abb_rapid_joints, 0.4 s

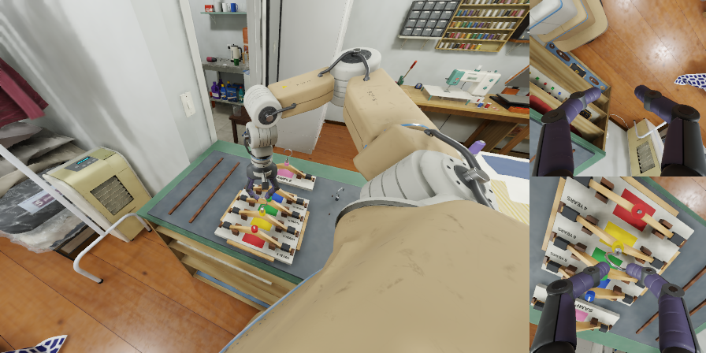R joints 112 53 -119 116 -74 7 104, 340 -352 190, -1 0 -100, 68 73 0, 19, tips 0 -18 146, 0 18 147. L joints 111 34 -109 109 -77 14 51, 375 249 228, -1 0 -100, 39 92 0, 41, tips 0 29 146, 0 -29 146. Torso joints 635. Base. Head -48 43. Camera 72 -63 650, 49 -55 -68, -75 -67 0
T_ROB_R: MoveAbsJ [111.7,53.2,-118.6,116.2,-74.4,6.8,103.7], vmax, fine, tool0;
T_ROB_R: g_MoveTo 19.4;
T_ROB_R: Set_thumb [0.0,-18.0,146.0];
T_ROB_R: Set_index [0.0,17.9,146.5];
T_ROB_L: MoveAbsJ [110.5,33.6,-109.3,108.8,-77.4,13.5,50.6], vmax, fine, tool0;
T_ROB_L: g_MoveTo 41.3;
T_ROB_L: Set_thumb [0.0,29.0,145.8];
T_ROB_L: Set_index [0.0,-28.8,146.2];
Set_torso [634.8];
Set_base [0.0,0.0,0.0];
Set_head [-48.2,42.9];

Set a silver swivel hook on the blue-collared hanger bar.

T_ROB_R: MoveAbsJ [113.2,52.8,-119.8,116.3,-74.0,7.7,104.1], vmax, fine, tool0;
T_ROB_R: g_MoveTo 26.2;
T_ROB_R: Set_thumb [0.0,-21.2,146.1];
T_ROB_R: Set_index [0.0,21.3,146.5];
T_ROB_L: Set_index [0.0,-29.4,146.2];
